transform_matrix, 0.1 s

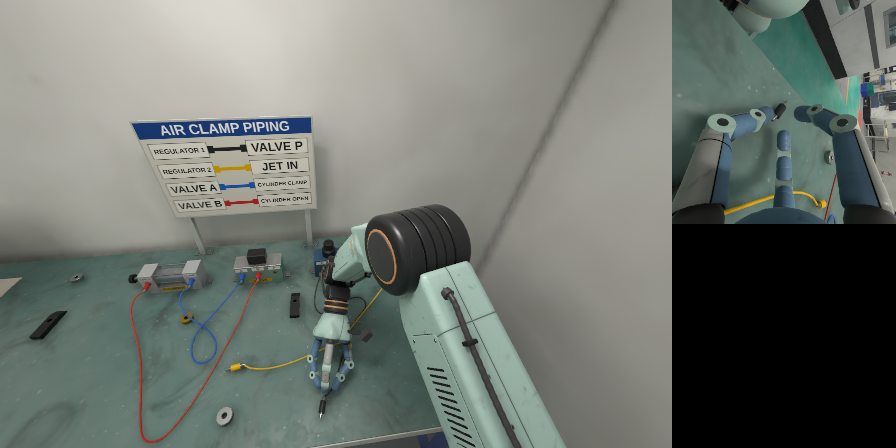R 292 190 893, -81 23 -54, -2 91 42, 28, tips 0 -22 147, 19 11 147, -19 11 147. Base. Head -7 38. Camera 59 199 1522, 79 -10 -61, -13 -99 0
matrix: -0.591 -0.023 -0.806 0.292 -0.355 0.905 0.234 0.190 0.724 0.425 -0.543 0.893; gripper: 0.028; thumb: 0.000 -0.022 0.147; index: 0.019 0.011 0.147; middle: -0.019 0.011 0.147
base: 0.000 0.000 0.000
head: -0.129 0.655

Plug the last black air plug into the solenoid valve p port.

matrix: -0.589 -0.027 -0.808 0.274 -0.357 0.905 0.231 0.198 0.725 0.425 -0.543 0.888; gripper: 0.027
